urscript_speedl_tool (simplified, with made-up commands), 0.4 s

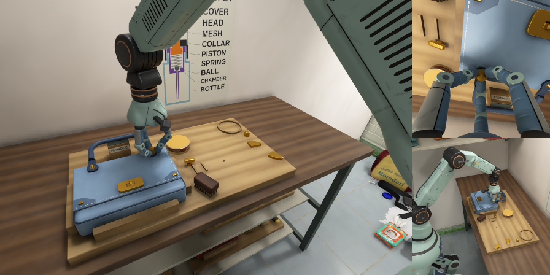R -135 355 468, 0 100 0, -99 0 -16, 15, tips 0 -16 146, 14 7 146, -13 7 147. Base. Camera 462, 2 56 83, 100 -4 0

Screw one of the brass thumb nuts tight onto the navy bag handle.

speedl(in_tool([-0.001, -0.001, 0.001, 0.00, 0.01, 2.19]), a=5)
rq_move(255)
set_thumb([0.000, 0.000, 0.000])
set_index([0.000, 0.000, 0.000])
set_middle([0.000, 0.000, 0.000])
set_base([0.000, 0.000, 0.000])
